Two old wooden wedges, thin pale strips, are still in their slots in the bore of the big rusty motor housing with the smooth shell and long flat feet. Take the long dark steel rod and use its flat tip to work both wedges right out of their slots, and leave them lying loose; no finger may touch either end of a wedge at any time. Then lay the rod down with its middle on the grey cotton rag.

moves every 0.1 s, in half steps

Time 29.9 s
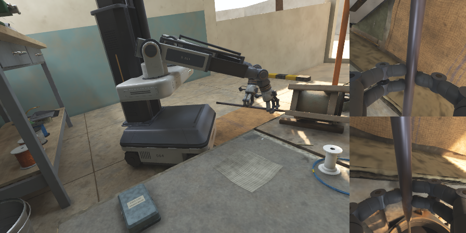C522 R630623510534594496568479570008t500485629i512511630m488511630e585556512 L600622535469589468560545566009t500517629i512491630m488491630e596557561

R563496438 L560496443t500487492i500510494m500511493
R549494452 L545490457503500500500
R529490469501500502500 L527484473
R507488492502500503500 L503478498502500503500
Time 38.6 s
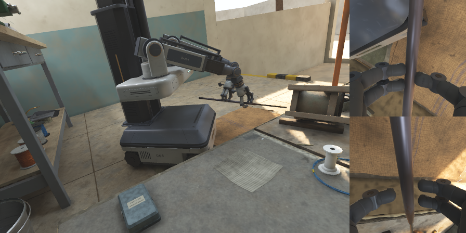C522 R601619540536593501568473568028t500476630i512521631m488522630e558551531 L571617565469591474561540568009t500516629i512491631m488490630e568549581

hold
hold
R500496500
R497488500500500503500
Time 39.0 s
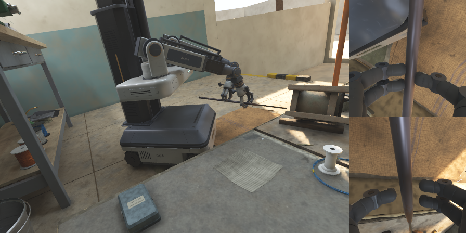C522 R601619540536593501568473568028t500477630i512522631m488522630e558551531 L571617565469591474561540568009t500516629i512491631m488490630e568549581

R493476498500502503500
R488456494501506504500
R483438488501508504500
R482418474502512506500
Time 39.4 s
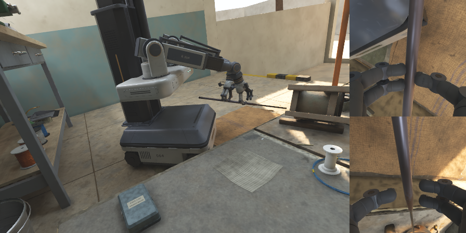C522 R598611538533594500571475566028t500477630i512522631m488522630e557544531 L571617565469591474561540568009t500516629i512491631m488490631e568549581

R481406456502514509500
R484402441502514509500 L501492504500502497500
R487408429502512509500 L505488509500506497500
R489418417502512509500 L510484515502512496500
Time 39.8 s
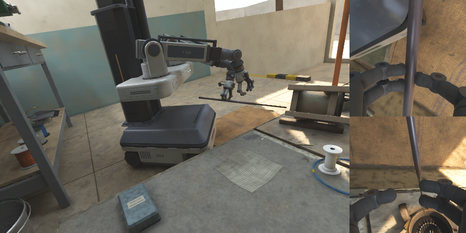C522 R595592527527596499578479559028t500477630i512522631m488522630e555528522 L571616566469592474563540567009t500516629i512490631m488490630e568548582

R488426410502512509500 L514480517502518493500
R487434403501510507500 L519474521501524489500
R487440399502510506500 L523470520503528488500
R482446397502510506500 L525468513503532485500
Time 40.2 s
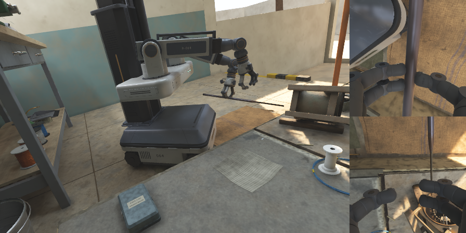C522 R592579508522598499583482552028t500477630i512522631m488522630e554516506 L575613570472594480575535556009t500516629i512491631m488490631e570544582

R478452395501510507500 L524466499503536485500
R477458393499510506500 L522466480503538485500
R473462391499510506500 L520468461503536485500
R469466392499508506500 L515472435503536485500
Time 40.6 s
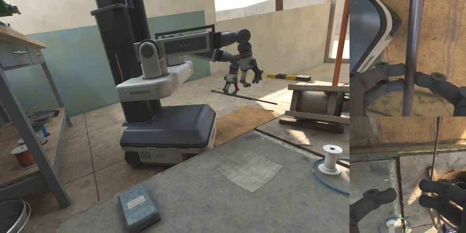C522 R588570486518598498588485546028t500477630i512522631m488522630e552509490 L580607567478597489590525536009t500516629i512491631m488490631e570538576

R464470393501508507500 L511476410503534485500
R462474393499508506500 L504482392503528488500
R457478394499508506500 L499486389501522489500
R453482395499508506500 L495490387501518492500
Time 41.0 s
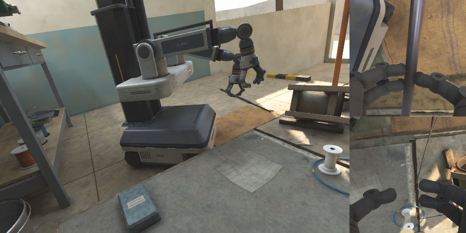C522 R580565464514599498590488541028t500477630i512522631m488522630e548505473 L581604547485599495597516516009t500516629i512491631m488490631e568535557

R448484396501508504500 L491494388499514493500
R444486399501508504500 L489498386498512494500
R439488400499506506500 L486500389499510496500
R435490404499506506500 L486500389499508496500
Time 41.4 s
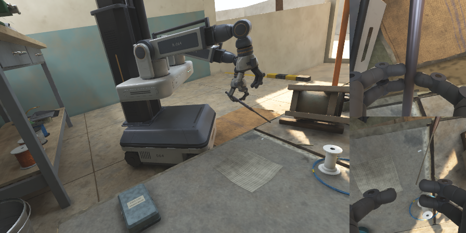C522 R568563443510599499593491536028t500477630i512522631m488522630e541503456 L579605524489599497599512507009t500516628i512490631m488490631e565536538

R431492406499508506500 L484502388499508496500
R427494410499508506500 L482502390499508496500
R422496414499506506500 L482504390500508497500
R417498417501506504500 L480504391500508497500
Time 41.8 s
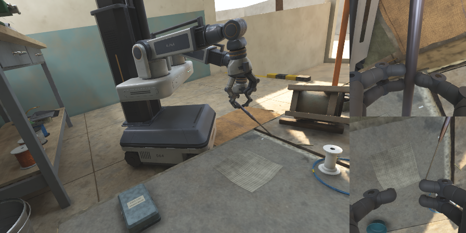C522 R553562425507600499595494532028t500477630i512522631m488522630e531502442 L575607501491600498600509501009t500516628i512490631m488490631e563538518

R415498421501506504500 L478506390500508497500
R411500425499506506500 L476508392498506497500
R407500430499506506500 L476510392498506497500
R405502434499506506500 L474510393500506497500
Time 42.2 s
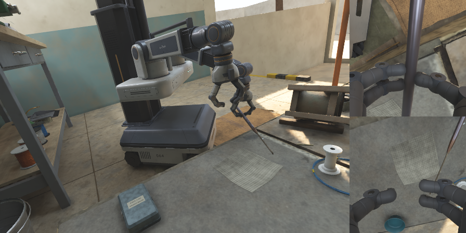C522 R535562409504600500596496528028t500477630i512522631m488522630e518502429 L571610478493600498600507496009t500516628i512490631m488490631e560541498

R403502439500506503500 L473510391500508497500
R400502444500506503500 L472510393499508496500
R400502451499506506500 L468512395499508496500
R412502460 L466514395499508496500
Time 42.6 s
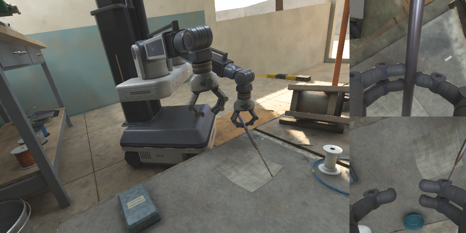C522 R515563397502600500597498523028t500477630i512522631m488522630e504503420 L564613456496600500599504491009t500516628i512490631m488490631e555544477

R428500470500502503500 L464514396499510496500
R450498481500502503500 L465514400499510496500t500487492i500510494
R469498489 L465514410499510496500
R486498496 L470512427500510497500
